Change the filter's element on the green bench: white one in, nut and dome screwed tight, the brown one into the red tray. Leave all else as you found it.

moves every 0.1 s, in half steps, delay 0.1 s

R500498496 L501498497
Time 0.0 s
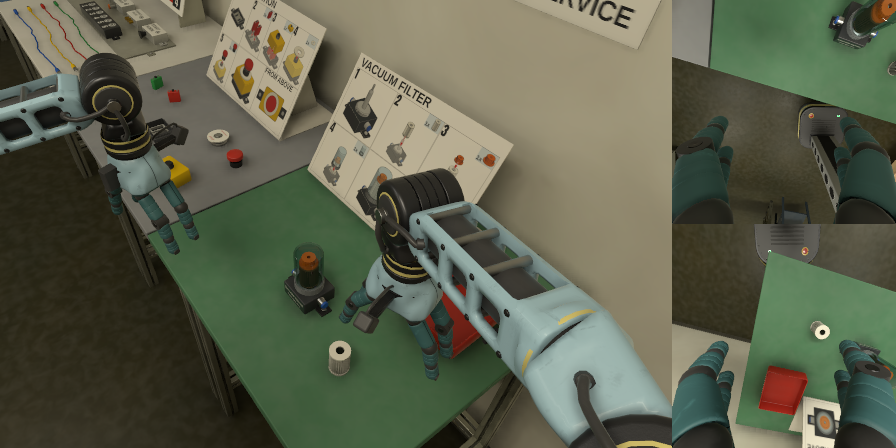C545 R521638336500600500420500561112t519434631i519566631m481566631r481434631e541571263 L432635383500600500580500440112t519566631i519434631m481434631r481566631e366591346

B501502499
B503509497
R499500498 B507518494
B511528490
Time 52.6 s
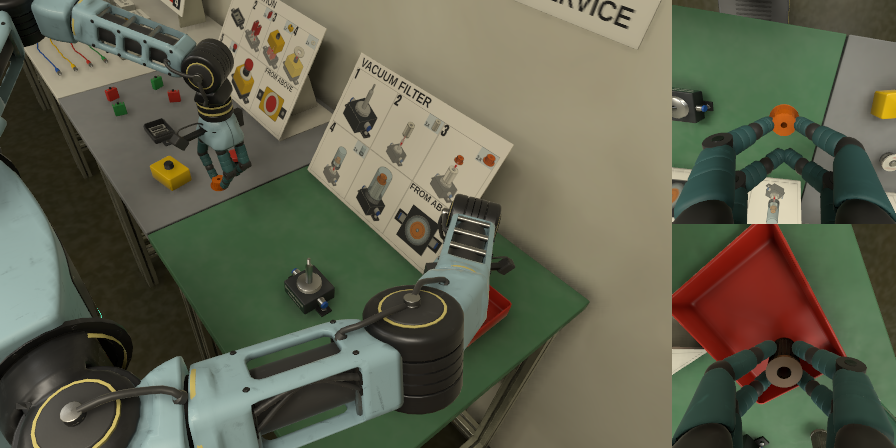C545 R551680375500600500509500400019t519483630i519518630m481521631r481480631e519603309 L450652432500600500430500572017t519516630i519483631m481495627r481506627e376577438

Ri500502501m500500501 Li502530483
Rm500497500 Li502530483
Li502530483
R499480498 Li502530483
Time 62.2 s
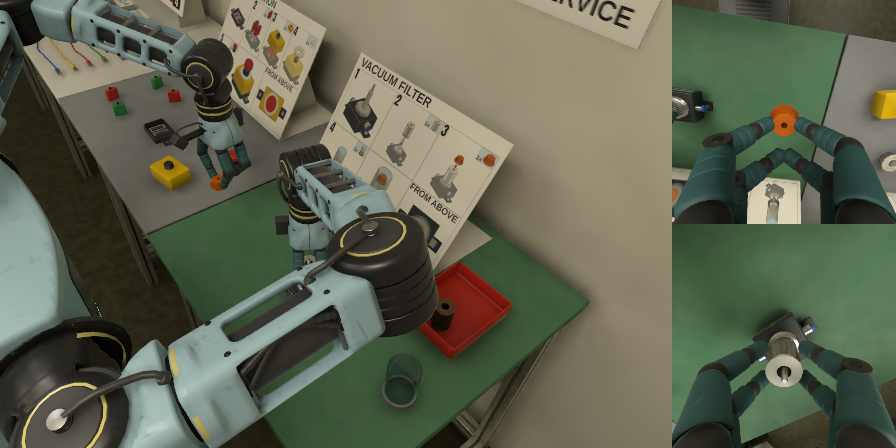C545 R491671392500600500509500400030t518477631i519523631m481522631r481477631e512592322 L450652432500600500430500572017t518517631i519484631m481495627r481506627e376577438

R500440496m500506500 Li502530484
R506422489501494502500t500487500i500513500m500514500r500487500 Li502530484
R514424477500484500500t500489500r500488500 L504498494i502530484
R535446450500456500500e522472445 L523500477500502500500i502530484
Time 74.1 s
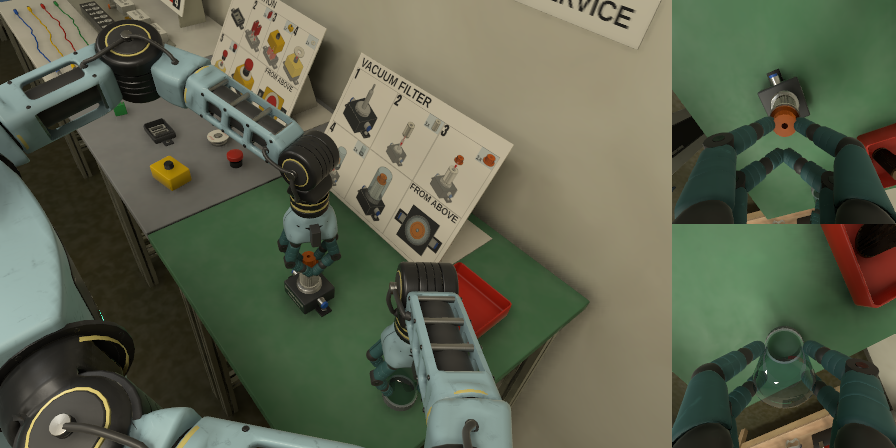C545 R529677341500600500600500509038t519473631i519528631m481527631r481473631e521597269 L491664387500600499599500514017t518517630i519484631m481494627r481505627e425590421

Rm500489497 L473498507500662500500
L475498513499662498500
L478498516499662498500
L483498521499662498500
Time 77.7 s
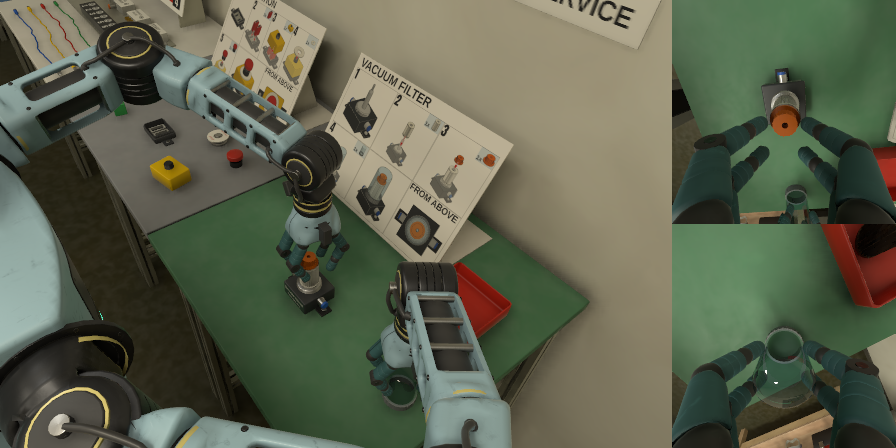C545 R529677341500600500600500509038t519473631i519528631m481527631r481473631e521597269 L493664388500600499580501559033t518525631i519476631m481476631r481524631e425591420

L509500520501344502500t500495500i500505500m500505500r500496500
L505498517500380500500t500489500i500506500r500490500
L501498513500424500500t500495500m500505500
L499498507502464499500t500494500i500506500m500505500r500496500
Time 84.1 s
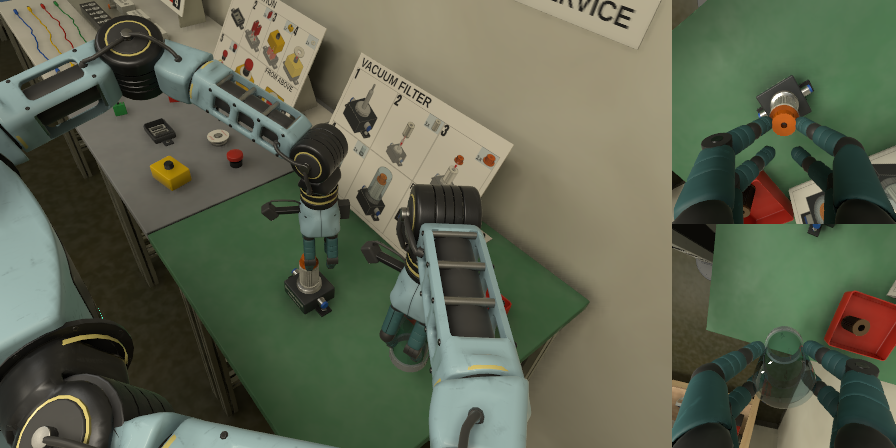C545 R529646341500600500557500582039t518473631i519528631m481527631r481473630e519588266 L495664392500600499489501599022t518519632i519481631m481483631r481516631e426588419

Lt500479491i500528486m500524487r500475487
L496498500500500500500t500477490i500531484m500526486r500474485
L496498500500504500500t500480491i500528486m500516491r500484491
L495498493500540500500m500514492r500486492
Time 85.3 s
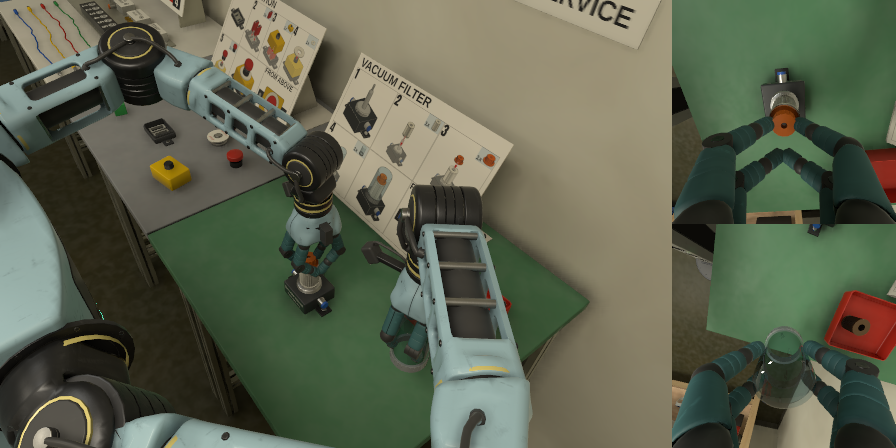C545 R529646341500600500557500582039t518473631i519528631m481527631r481473630e519588265 L493665387500600499590500543017t518517631i519483631m481494627r481505627e425591420

L471498499500648500500
L474498505499648498500e487502514
L473498509499648498500e485502515
L477498512499648498500
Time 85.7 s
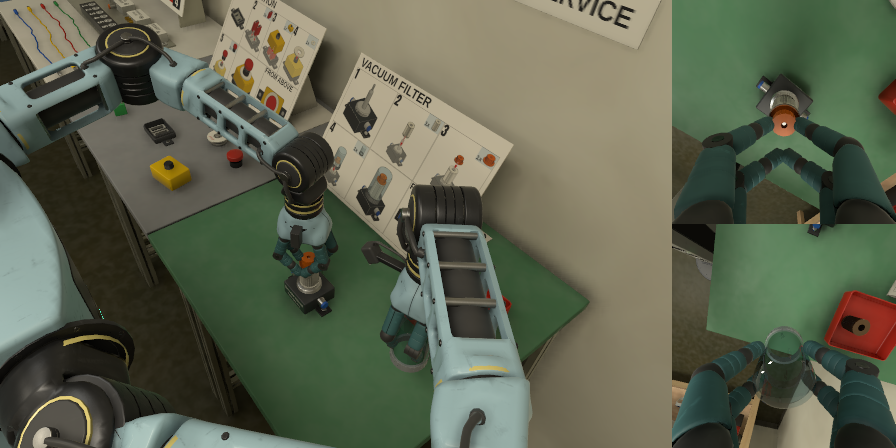C545 R529646341500600500557500582039t518473631i519528631m481527631r481473630e519588265 L489665387500600499593500464017t518516631i519483631m481494627r481505627e423592423

L478498516500648500500
L483498521500650500500
L487498521500650500500
L492498523499650498500
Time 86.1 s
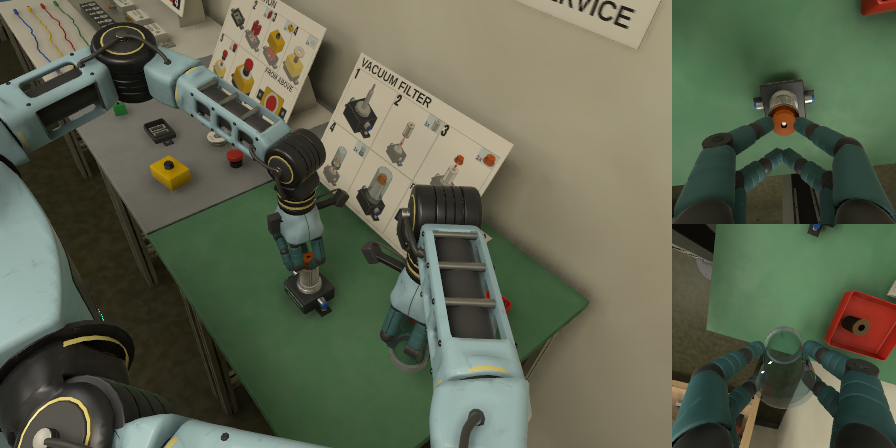C545 R529646341500600500557500582039t518473631i519528631m481527631r481473630e519588265 L486665390499600500539500408017t518516631i519483631m481494627r481505627e421593425

L497498523499648498500
L501498522499648498500
L505498522499648498500
L508498518499640498500e504506498
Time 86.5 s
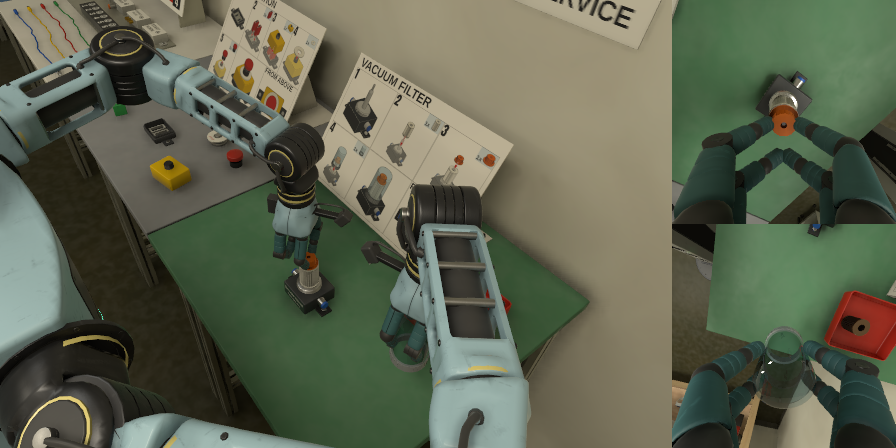C545 R529646341500600500557500582039t518473631i519528631m481527631r481473630e519588265 L486665393500600499460499408017t518516631i519483631m481494627r481505627e419595427

L510498513500630500500
L510498509500612500500
L509498507500596500500
L506498504499576498500
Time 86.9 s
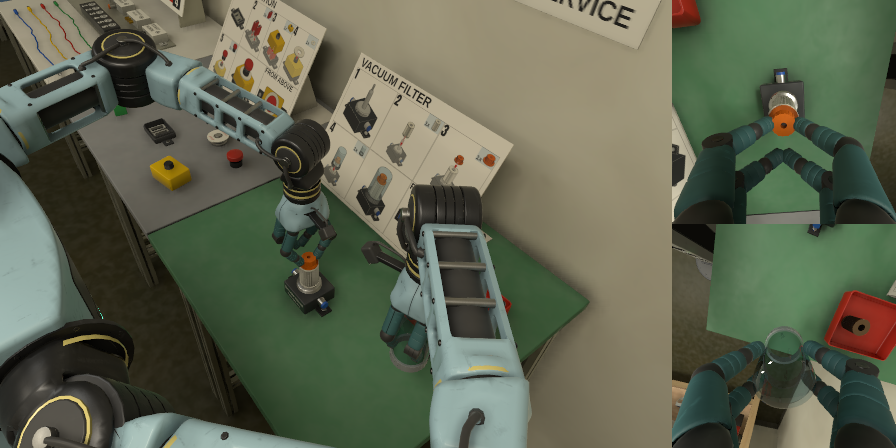C545 R529646341500600500557500582039t518473631i519528631m481527631r481473630e519588265 L488665396499600500411499454017t518516631i519483631m481494627r481505627e419596427

L505498502499560498500
L503498501499540498500
hold
hold
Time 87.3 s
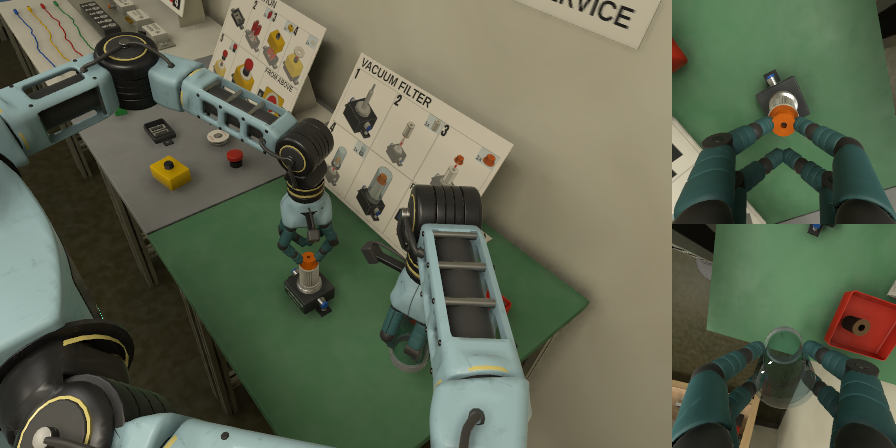C545 R529646341500600500557500582039t518473631i519528631m481527631r481473630e519588265 L490665396500600499402500482017t519516631i519483631m481494627r481505627e420597426

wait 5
L497496497
hold
hold
L497496497t500485494i500522490m500511494r500489494
L497494497t500494498i500509497m500504498r500496498
Lt500501500i500499500m500499500r500501500
R494498502502498499500 L497488497t500503500i500497500m500497500r500503500
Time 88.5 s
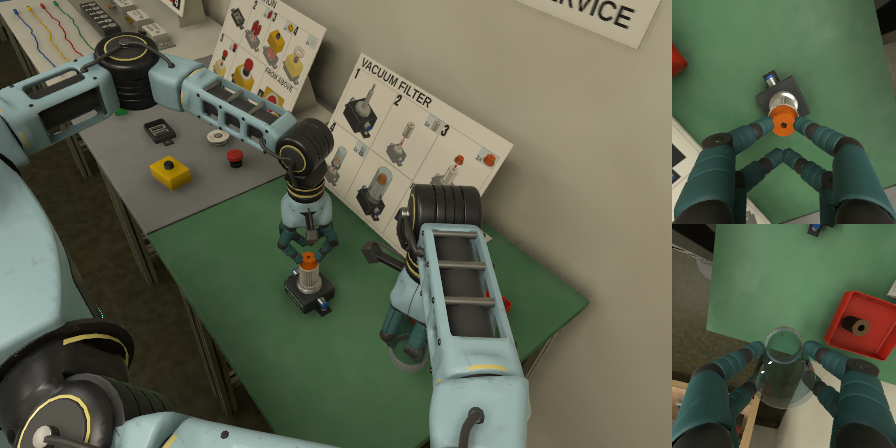C545 R529646342500600500557500582039t518473631i519528631m481527631r481473630e519588265 L490665396500600500401500486018t519516631i519483631m481493627r481505627e420597426

R480498519502492499500 L496468500t500505500i500496500m500495500r500505500
R463498544500484500500 L491448504500500500500t500508500i500492500m500489502r500513502
R439498576500474500500 L475446522500496500500t500506500i500494500m500487503r500515503
R420498602500466500500 L455456541500492500500i500497500m500488503r500513503
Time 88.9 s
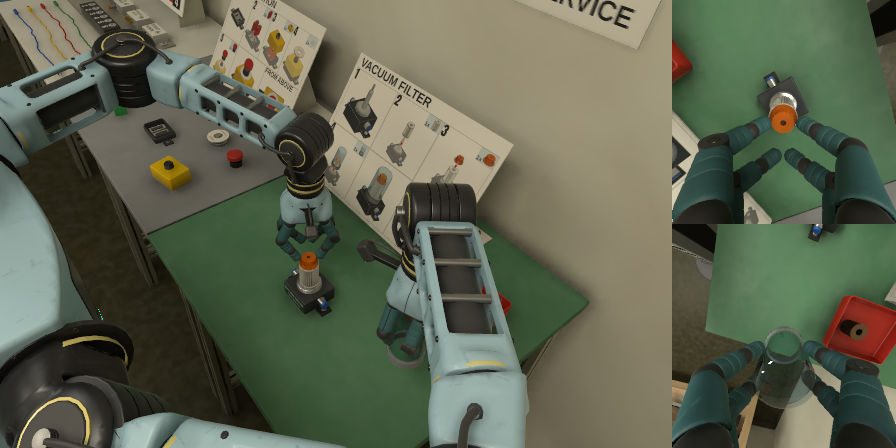C545 R527646344500600500554500584039t518473631i519528631m481527631r481473630e519588267 L490661396500600499401500486027t519521631i519478631m481488627r481510627e420595426

R406498621500458500500t500508498i500485496m500488497r500512497e507474623 L426470567500486500500m500492502r500509502
R399498629500456500500t500510498i500483495m500486497r500514496 L402480586501480502500m500495502r500505502
R395498630502454499500t500511497i500481494m500484496r500516495 L386484599501476502500m500497501r500503501
R395498630502454499500t500512497i500480494m500483496r500517495 L378486605501474502500e370490552
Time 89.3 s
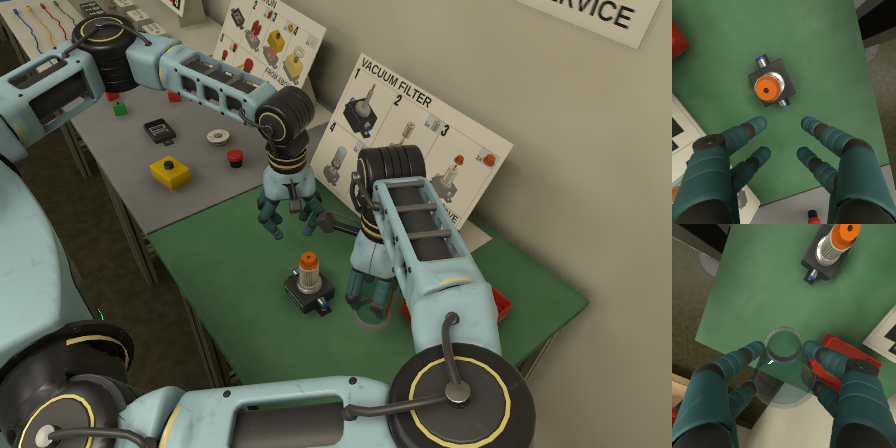C545 R514646361500600499536501593038t518473631i519527631m481527631r481473630e521584285 L481655404500600500402500480035t519525631i519475631m481477630r481523630e410592433

R396498628502454499500 L378486605499476503500r500501500
R401498623503456501500 L381486603499476503500
R416504604503464501500 L395488591499478503500
R434512579503472501500 L412492575501482502500
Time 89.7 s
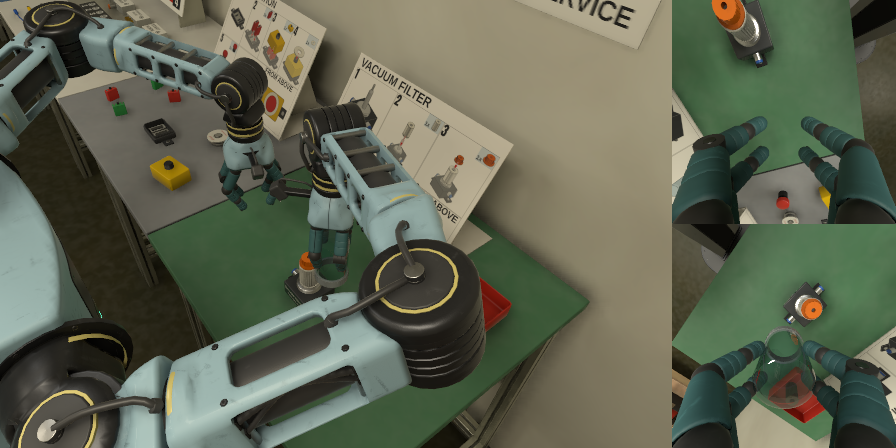C545 R499646381500600499513501599038t519473631i519527631m481527631r481473630e517583307 L462653421501600500405500468034t519525631i519475631m481475631r481525631e388591441

R460522548502482499500 L437494551501488502500
R481534521 L461496530501492502500
R494544507
R499554498t500507499i500487497m500490498r500511498e501522508 L492498506
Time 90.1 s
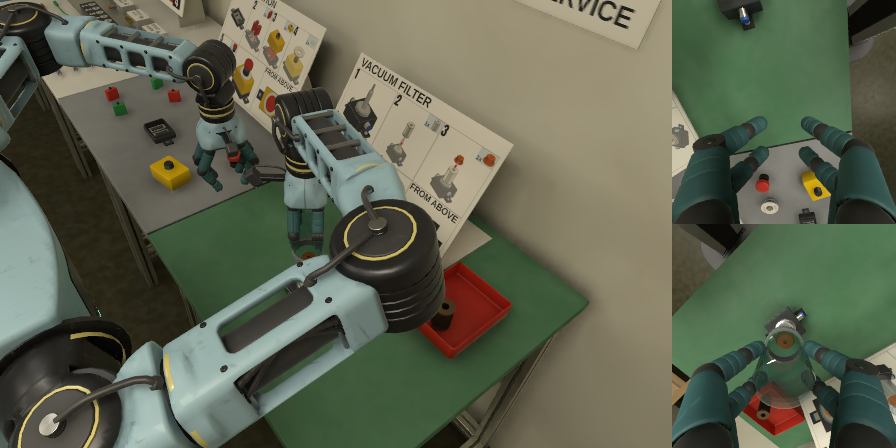C545 R490649391500600499500501600038t519473631i519527631m481527631r481473630e512586319 L451652431501600499408500460034t519525631i519475631m481475631r481525631e375592442

R501562497e501524508
R499568498i500485496m500488497r500512497e501528508
R499564498t500510498i500483495m500486497r500515496e499526509
R498556496t500511497i500482494m500484496r500517495
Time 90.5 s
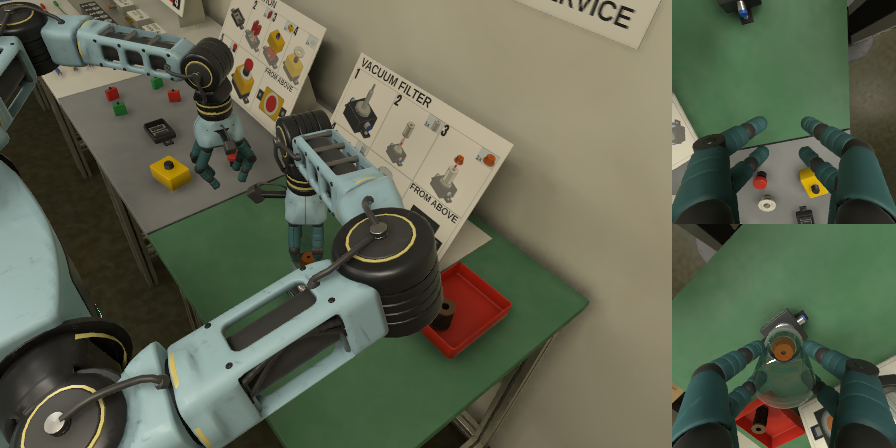C545 R490658392500600499500501600038t519473631i519527631m481527631r481473631e512589320 L450652432500600499409500459034t519525631i519475631m481475631r481525631e374592442

R498536496t500512497i500481494r500518495 L500498496
hold
Rt499507499i500487497m500490498r500512497
hold
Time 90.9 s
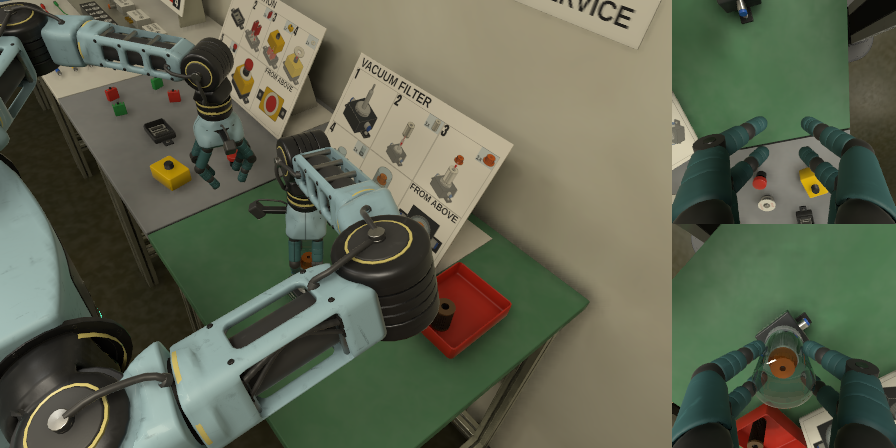C545 R490666392500600499500501600038t519473631i519527630m481527631r481473631e512592321 L450652432500600499409500459034t519525631i519475631m481475631r481525631e374593442

hold
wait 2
R502500495
L502500495
R502500495
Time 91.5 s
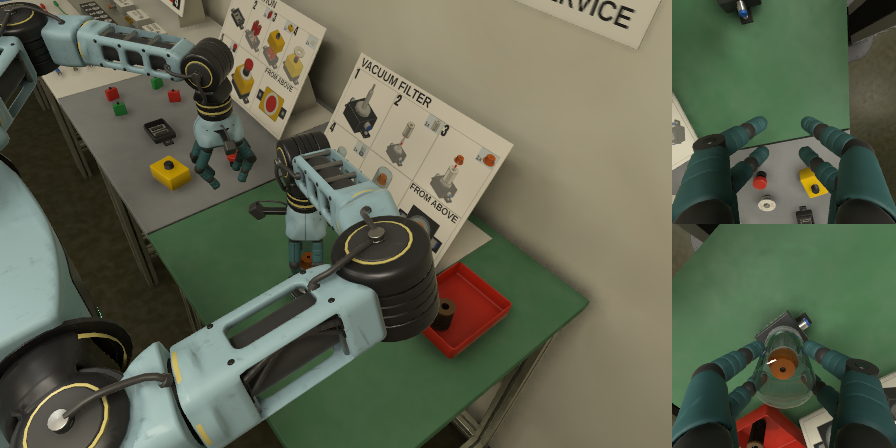C545 R490666392500600500500500600038t519473631i519527631m481527631r481473631e512592321 L450652432500600499409500459034t519525631i519475631m481475631r481525631e374593442

hold
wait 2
L499498498
R500504496
R500508496503500501500
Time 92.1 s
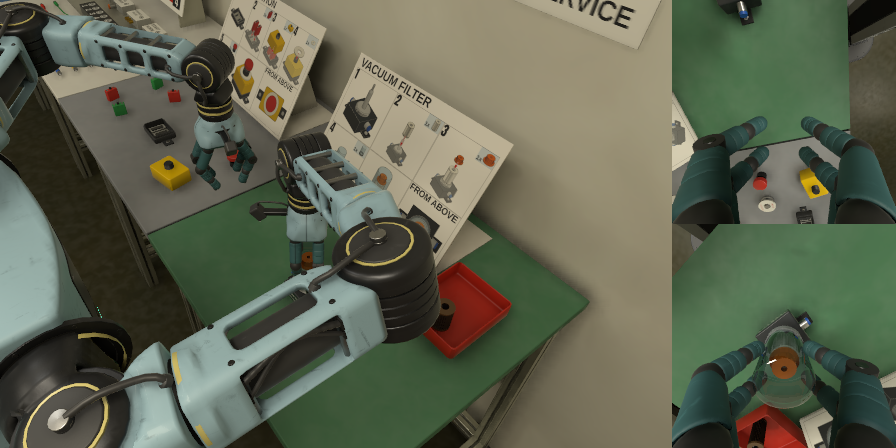C545 R491666391500600500500500600038t519473631i519527631m481527631r481473631e512592320 L450652432500600499409500459034t519525631i519475631m481475631r481525631e374593442

R500512496
R499512498
R499512498500500500500
R499510498
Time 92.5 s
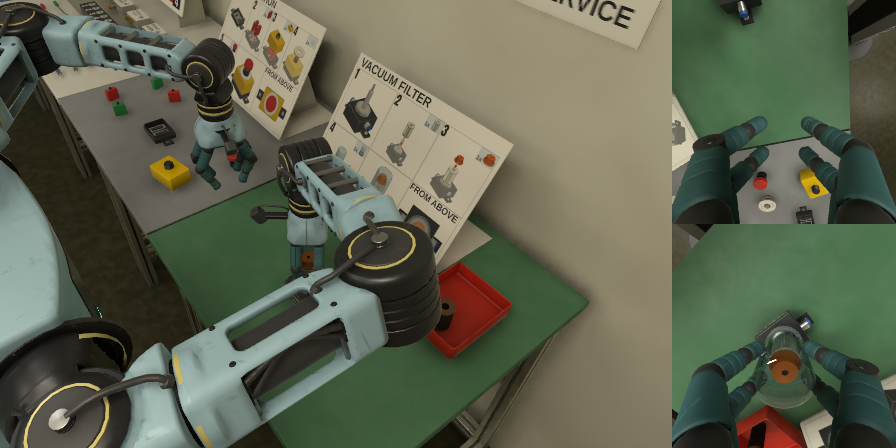C545 R491668391500600501500499600038t519473631i519528631m481527631r481473631e513593320 L450652432500600499409500459034t519525631i519475631m481475631r481525631e374593442

R499498498500500500500t500509498i500484496m500487497r500513497
Rt500510498i500482495m500485496r500515496
hold
hold
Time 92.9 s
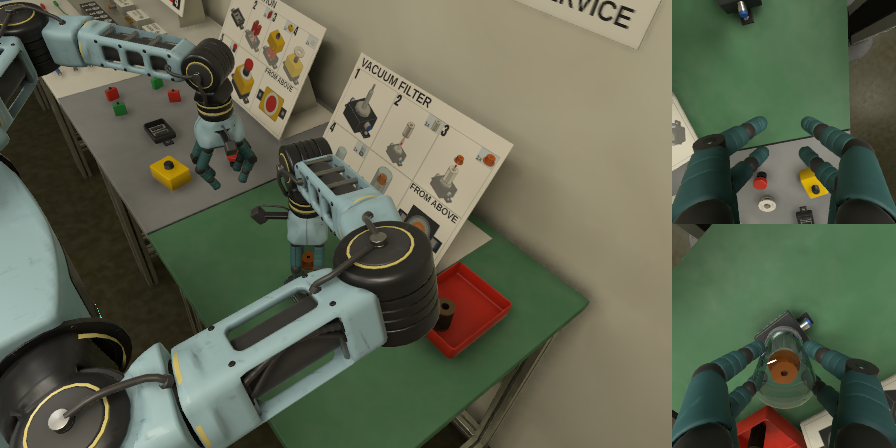C545 R491668391500600500500500600038t519473631i519527631m481527631r481473631e513593320 L450652432500600499409500459034t519525631i519475631m481475631r481525631e374593442

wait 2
R498500496500504500500i500484495m501486496
R498500496500522500500t500507498i501487496m501489497r501511497
R498500496500550500500
R498502496500586500500
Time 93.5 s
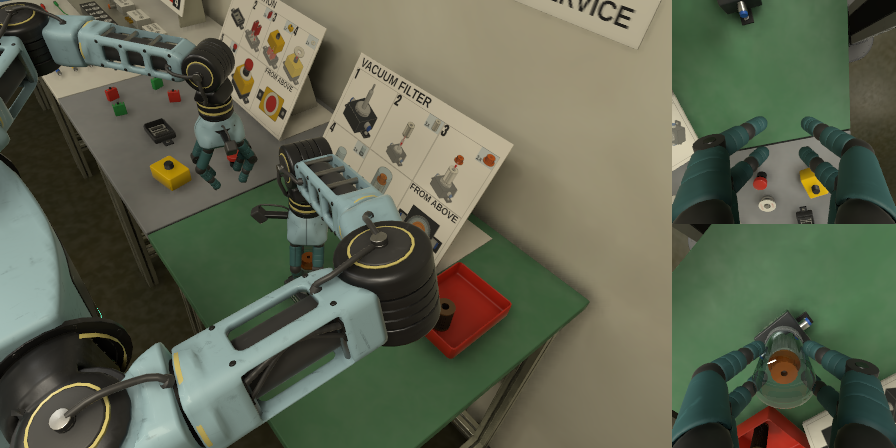C545 R491668391500600500505500600038t519473631i519527631m481527631r481473631e513593320 L450652432500600499409500459034t519525631i519475631m481475631r481525631e374593442

R498500496500618500500
R498500496500638500500t499509499i501485496m501487497r501513497
R498500496500648500500t499510498i501482495m501485496r501515496e495488504
R498500496502652499500t500511497i501480494m501483495r501517495
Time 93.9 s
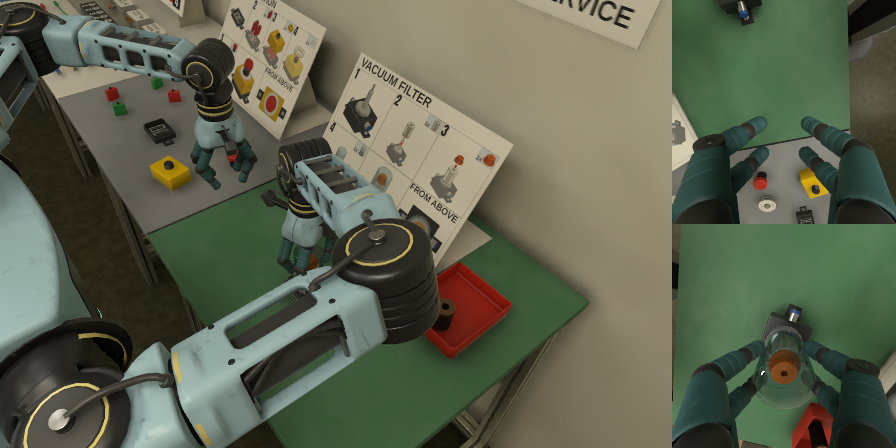C545 R491668391500600500562500579038t519473631i519527630m481527631r481473630e512593321 L450652432500600499409500459034t519525631i519475631m481475631r481525631e374593442

R498500496502654499500t500511497i501480494m501483495r501517495
R498500496502654499500i501480494r501517495
R498500496501654502500i501480494m501483495r501517495
R498500496501654502500e495488504
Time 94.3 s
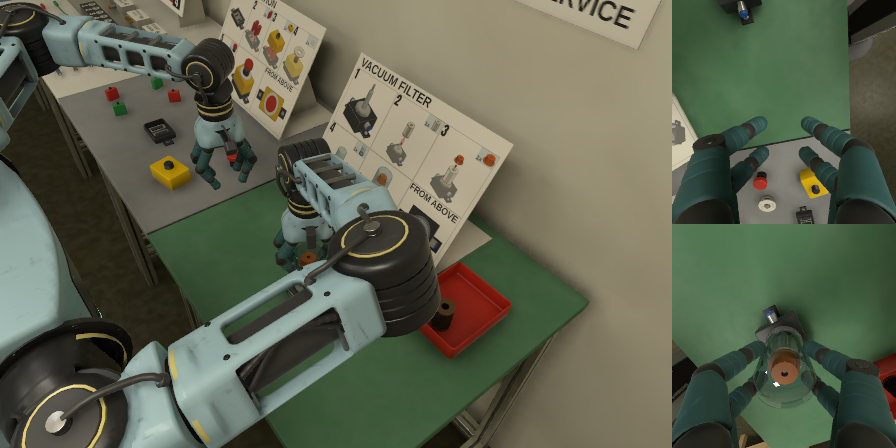C545 R490668391500600500600500507038t519474631i519527630m481527631r481474630e512591321 L450652432500600499409500459034t519525631i519475631m481475631r481525631e374593442

R498500496500654500500
R498500496500654500500
R499500498500654500500
R499500498500652500500
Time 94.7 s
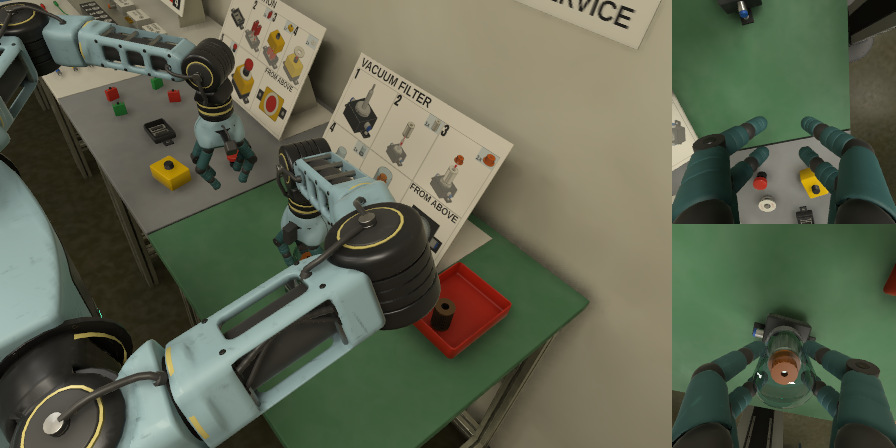C545 R490668391500600500572500431038t519474631i519527630m481527631r481474630e511588321 L450652432500600499409500459034t519525631i519475631m481475631r481525631e374593442

R499500498500652500500e489480509
R498500496500652500500
R498500496500654500500
R499500498500654500500
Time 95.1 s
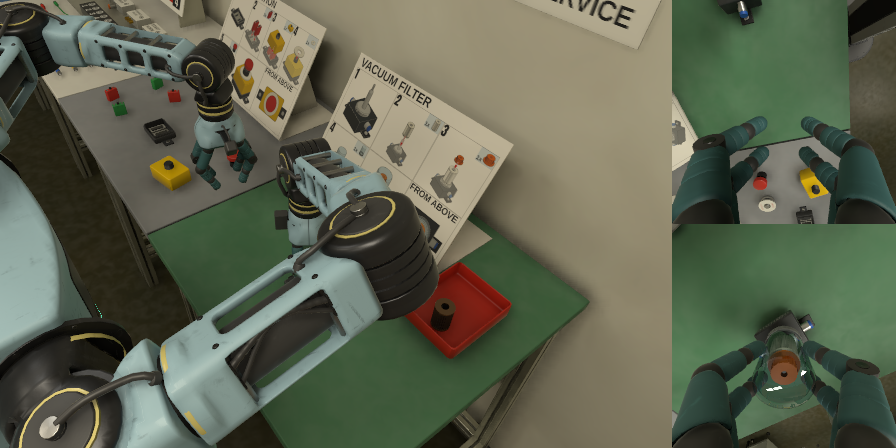C545 R490668392500600500509500400038t519473631i519527630m481527631r481474630e510586322 L450652432500600499409500459034t519525631i519475631m481475631r481525631e374593442

R498500496500654500500
R498500496500654500500
R498500496500654500500
R501500497500654500500
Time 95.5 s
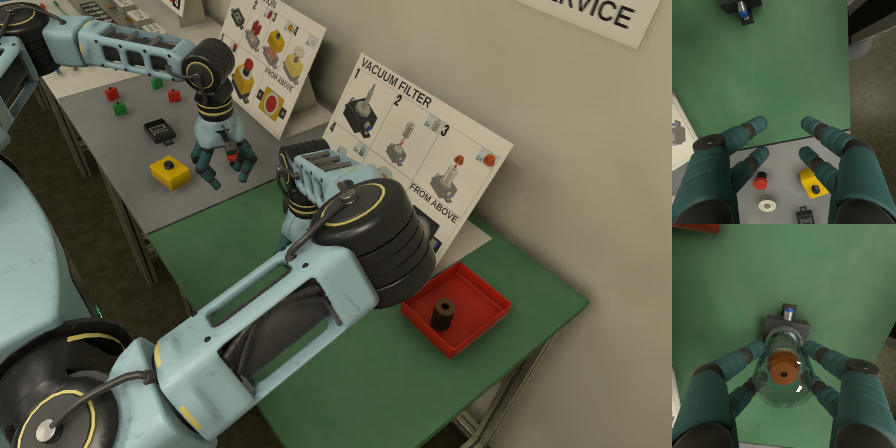C545 R490668392500600500425500434037t519473631i519527630m481526630r481473630e508583323 L450652432500600499409500459034t519525631i519475631m481475631r481525631e374593442

R501500497500652500500e481476512
R500500496500652500500
R500500496500652500500
R500500496500654500500
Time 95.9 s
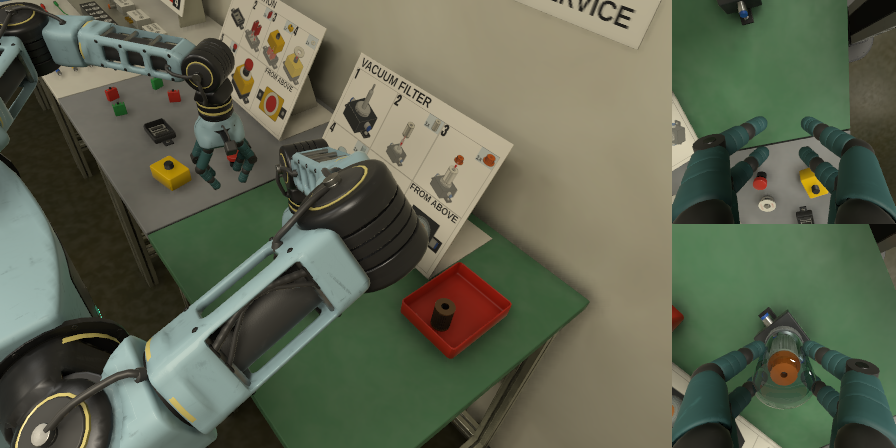C545 R491668392500600500401500511037t519473631i519527630m481527630r481473630e506579324 L450652432500600499409500459034t519525631i519475631m481475631r481525631e374593442

R500500496500646500500t500508498i501486496m501488497r501513497
R500500496500604500500t500503499i500495499m500496499r500504499
R500500496500550500500t500499500i500501500m500501500r500499500
R498500496500476500500t500497500i500503500m500503500r500497500
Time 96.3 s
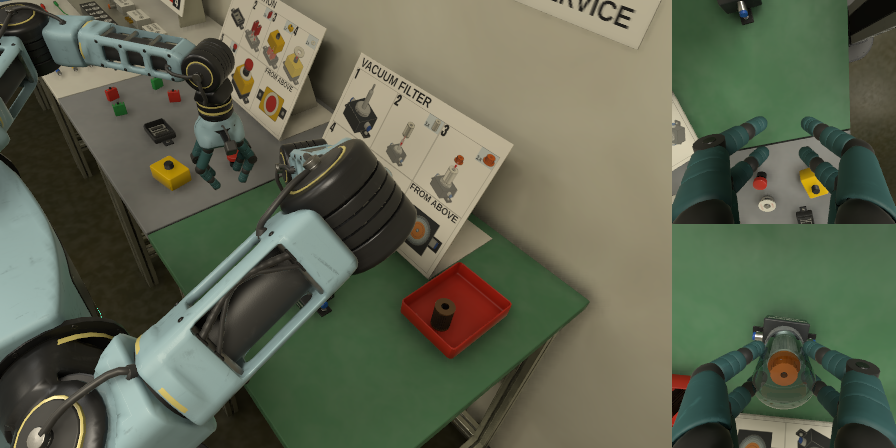C545 R491669391500600500432500573039t519473630i519528630m481528630r481473630e503575326 L450652432500600499409500459034t519525631i519475631m481475631r481525631e374593442

R498500496500414500500t500495500i500505500m500504500r500495500
R499500498500372500500t500494500i500505500m500506500r500494500
R499498498500354500500t500495500m500506500r500494500
R499498498500350500500i500502501m500503501r500497501
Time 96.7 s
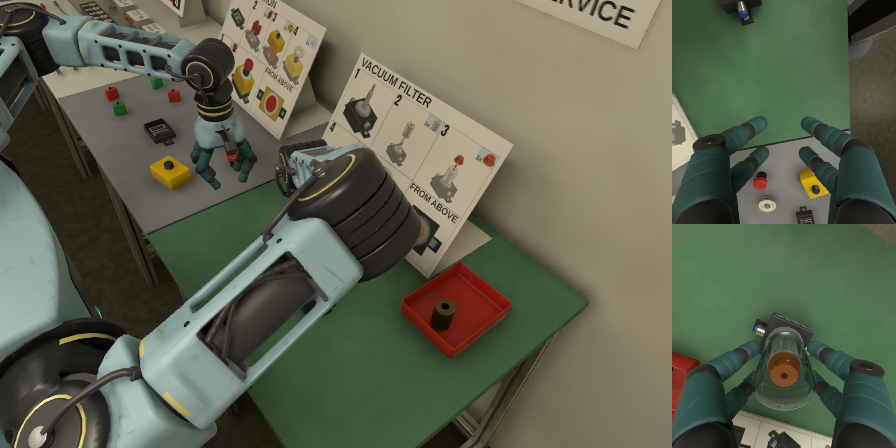C545 R491669391500600500413500548047t519468630i519532630m481531631r481469630e504576325 L450652432500600499409500459034t519525631i519475631m481475631r481525631e374593442

R499498498500348500500
R499498498500348500500t500500501
R500500496500346500500
R500498496500346500500e511520495
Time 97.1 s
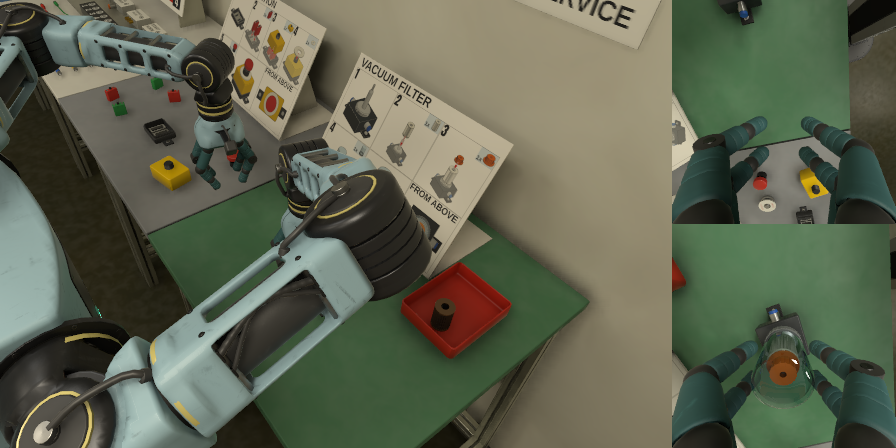C545 R490668392500600500409500459052t519465631i519534631m481534631r481466631e507581324 L450652432500600499409500459034t519525631i519475631m481475631r481525631e374593442

R498498496500346500500
R499498498500348500500
R499498498500348500500
R501498497500348500500
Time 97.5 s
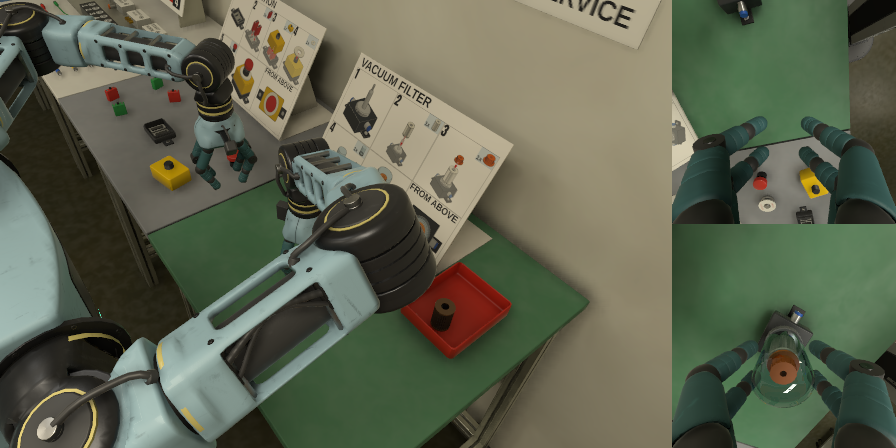C545 R490668391500600500469500405052t519466631i519534631m481534631r481466631e509584323 L450652432500600499409500459034t519525631i519475631m481475631r481525631e374593442

R500498496500346500500
R500500496500346500500
R498500496500346500500e505512496
R499498498500348500500
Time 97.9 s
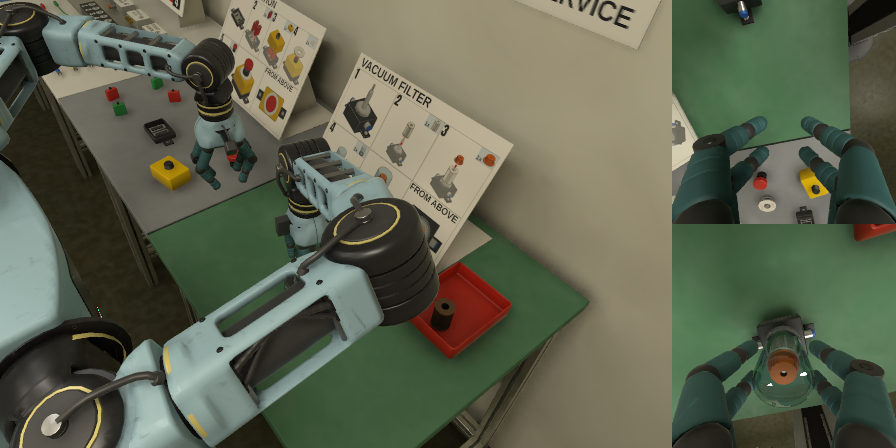C545 R491668391500600499549499413052t519466631i519534631m481534631r481466631e511587322 L450652432500600499409500459034t519525631i519475631m481475631r481525631e374593442

R499498498500354500500t500506500i500494500m500494500r500506500
R499498498500390500500t500502500i500498500m500497500r500502500
R501500497501430502500t500506498i500491498m500490498r500509498
Rt500506500i500495500m500494500r500506500
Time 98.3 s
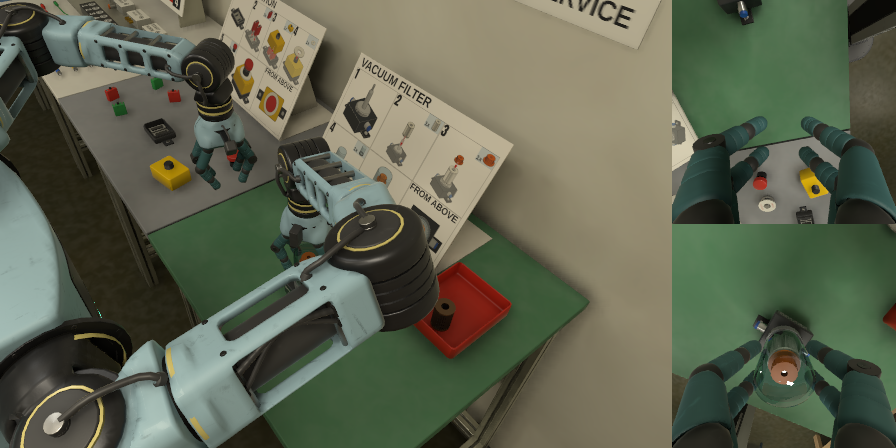C545 R490668391501600500595499468046t519469631i519531631m481531632r481468631e511589322 L450652432500600499409500459034t519525631i519475631m481475631r481525631e374593442

Ri500495500r500505500
R498498496t500501500i500497500m500498500r500502500
Rt499505498i500489497m500490497r500510497
Rt499510497i500481495m500482495r500518495
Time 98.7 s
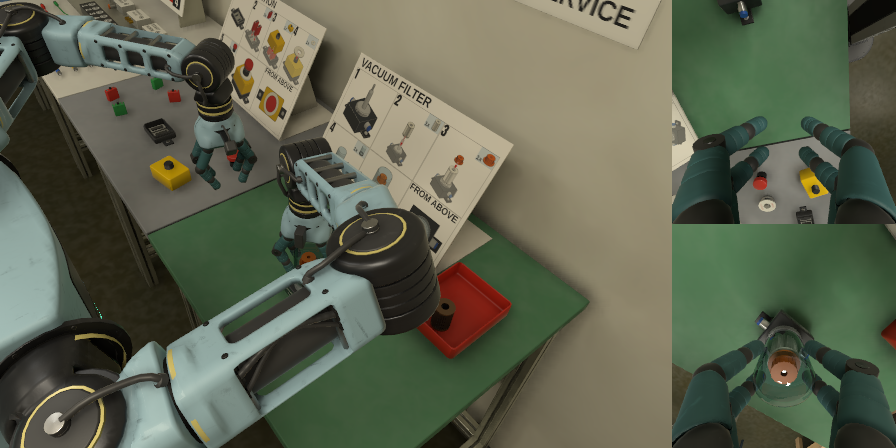C545 R491668391500600500597500477041t519472631i519529631m481528632r481472631e512590321 L450652432500600499409500459034t519525631i519475631m481475631r481525631e374593442

Rt500512497i500479494m500479494r500520494
R498498496502508499500t500512497
R498498496502546499500i500481495m500481494r500518495
R498498496500592500500
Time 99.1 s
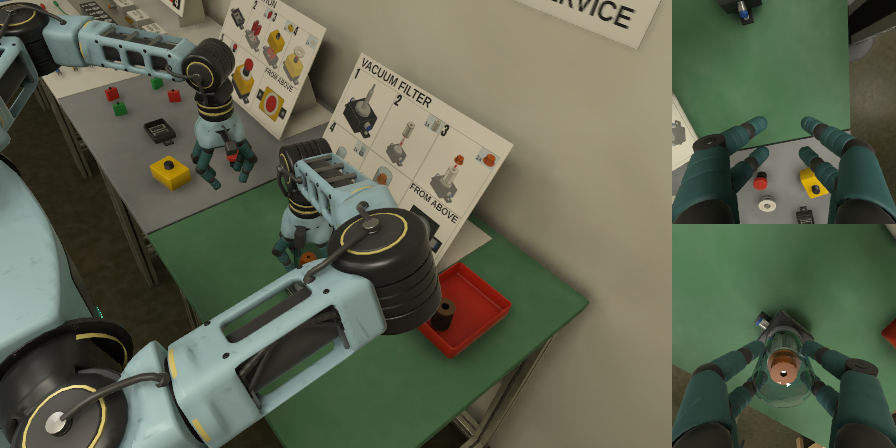C545 R491668391500600500597500475038t519473631i519527631m481526631r481473631e512590321 L450652432500600499409500459034t519525631i519475631m481475631r481525631e374593442

R498498496500630500500
R498498496500648500500e492484508
R497498497500654500500
R498498496500656500500
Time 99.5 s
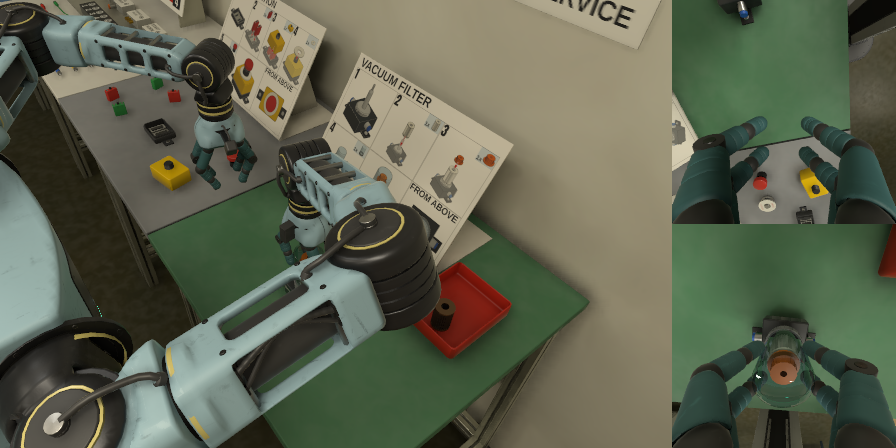C545 R491668391500600500569500427038t519473631i519527631m481526631r481473631e511588321 L450652432500600499409500459034t519525631i519475631m481475631r481525631e374593442

R499498498500656500500
R499498498500656500500
R499498498500656500500e487480510
R499498498500656500500
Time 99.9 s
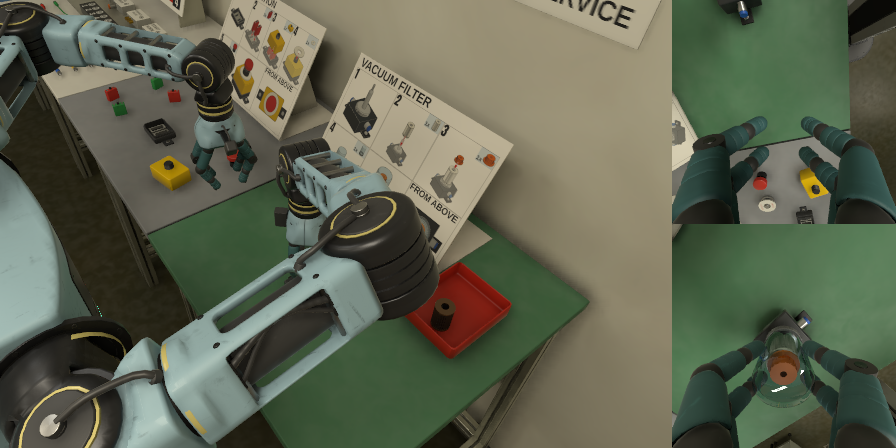C545 R490668391500600500481500402038t519473631i519527631m481526631r481473631e510586322 L450652432500600499409500459034t519525631i519475631m481475631r481525631e374592442

R499498498500656500500
R499498498500658500500
R499498498500658500500
R499498498500656500500
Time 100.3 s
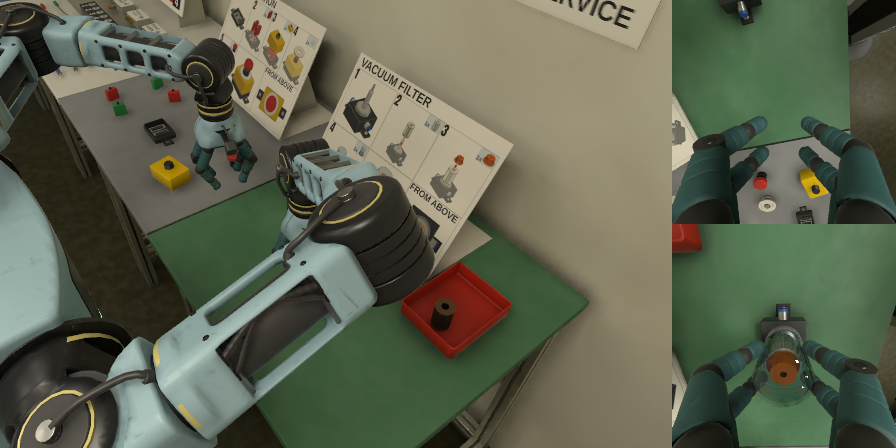C545 R490668392500600500414500450038t519473631i519527631m481526631r481473631e508582323 L450652432500600499409500459034t519525631i519475631m481475631r481525631e374593442

R498498496500656500500e481476512
R500498496500656500500
R500498496500656500500
R500498496500648500500t500509498i500486496m500486496r500514496
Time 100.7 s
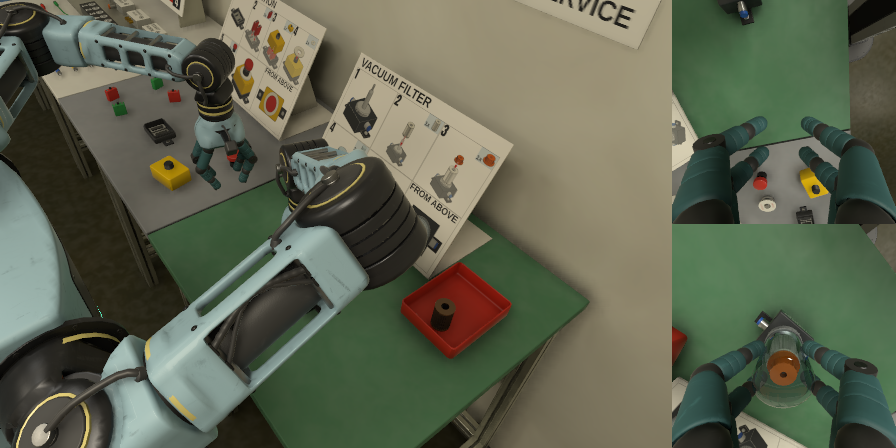C545 R490669392500600500405500532038t519473631i519527631m481526631r481473631e505578325 L450652432500600499409500459034t519525631i519475631m481475631r481525631e374593442

R500498496500606500500t500503499i500495499m500495499r500505499
R498498496500552500500t500499500i500501500m500501500r500499500
R498498496500474500500t500497500i500503500m500503500r500497500
R498498496500412500500t500495500i500505500m500505500r500495500
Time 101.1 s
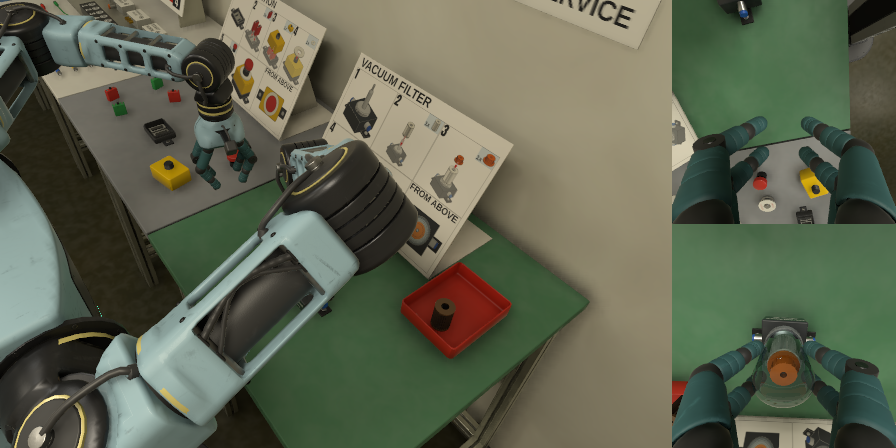C545 R491669392500600500435500576041t519471631i519528631m481528631r481472631e503575326 L450652432500600499409500459034t519525631i519475631m481475631r481525631e374593442

R498498496500370500500t500494500i500506500m500507500r500494500
R498500496500350500500t499496500
R501500497500344500500i500503500m500503500r500498500
R501500497500342500500i500501500e515524494
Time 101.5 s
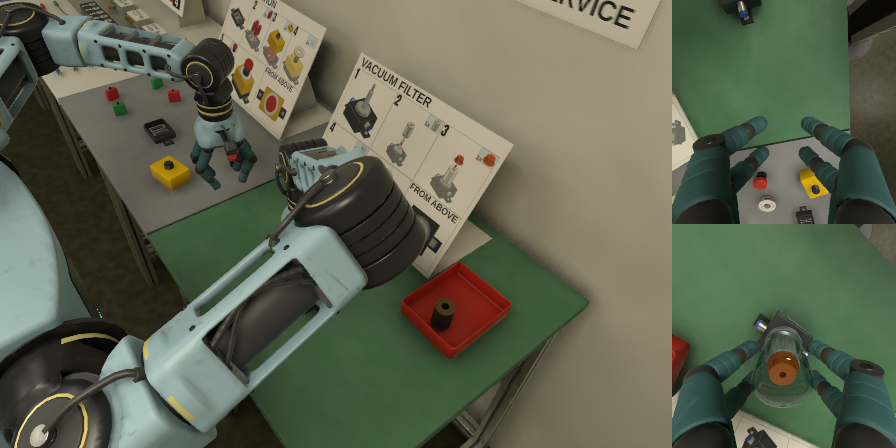C545 R490668391500600500402500519052t519466631i519534631m481534631r481466631e505578325 L450652432500600499409500459034t519525631i519475631m481475631r481525631e374593442

R501498497500342500500
R498498496500342500500
R498500496500344500500
R498500496500344500500
